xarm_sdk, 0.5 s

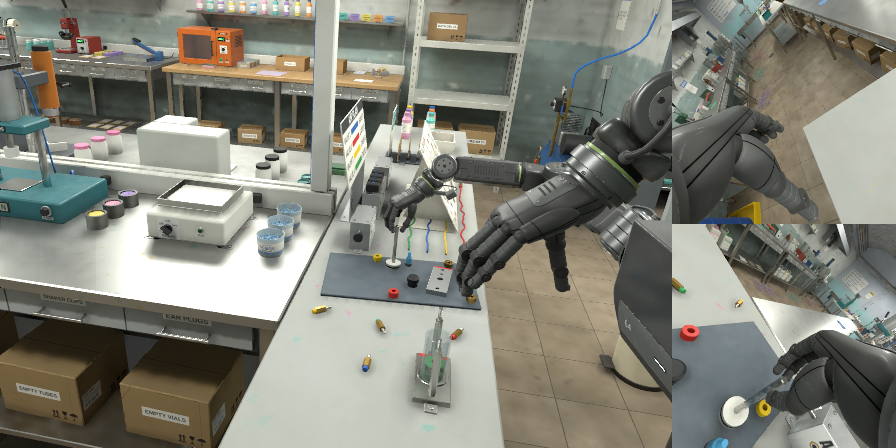R 505 -539 127, 16 6 -99, 93 34 17, 19, tips 13 24 105, 20 55 106, 5 55 106, -8 34 55, -18 33 51. L 486 299 455, 0 0 -100, -100 0 0, 81, tips 13 10 103, 18 -89 104, 3 -90 105, -11 -90 102, -24 -88 86. Base. Camera 665 771 719, 0 -91 -41, -100 -3 5
right.set_servo_cartesian([505.0, -538.6, 127.5, 170.2, 0.1, 110.1])
right.set_gripper_position(196)
right.move_thumb(12.7, 23.6, 104.9)
right.move_index(20.2, 55.0, 105.7)
right.move_middle(5.4, 54.6, 105.5)
right.move_ring(-8.1, 33.6, 55.1)
right.move_little(-18.0, 32.7, 50.6)
left.set_servo_cartesian([485.7, 298.5, 455.3, 179.9, 0.1, -90.0])
left.set_gripper_position(850)
left.move_thumb(12.6, 10.4, 103.3)
left.move_index(17.7, -89.0, 104.3)
left.move_middle(3.3, -89.5, 105.2)
left.move_ring(-10.5, -90.1, 102.1)
left.move_little(-23.7, -87.9, 85.7)
base.move(0.0, 0.0, 0.0)

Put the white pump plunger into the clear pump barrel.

right.set_servo_cartesian([504.8, -538.2, 80.7, 170.2, 0.1, 110.1])
right.set_gripper_position(195)
right.move_thumb(12.7, 23.7, 104.9)
right.move_index(20.2, 54.9, 105.8)
right.move_middle(5.4, 54.8, 105.6)
right.move_ring(-8.1, 33.6, 54.9)
right.move_little(-17.2, 32.8, 49.8)
left.set_servo_cartesian([485.9, 298.7, 455.1, 179.9, 0.0, -90.0])
base.move(0.1, -0.1, 0.0)
